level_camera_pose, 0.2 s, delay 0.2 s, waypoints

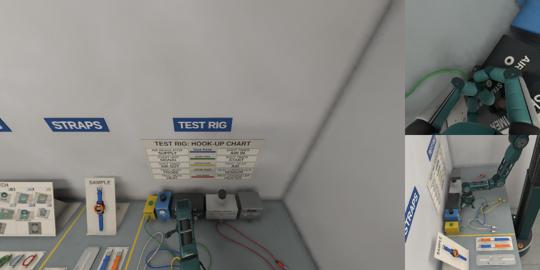R -84 843 370, 3 89 45, 4 -45 89, 20, tips 0 29 105, 10 6 134, -12 7 134. Base. Head 0 33. Camera 1668, 0 55 84, 100 0 0
R479711343503589545504455589020t500500500i500500500m500500500 B500500500 E500500

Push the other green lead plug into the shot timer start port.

R479708344502589546504454589006i485492485m512493491 B500500499 E497501
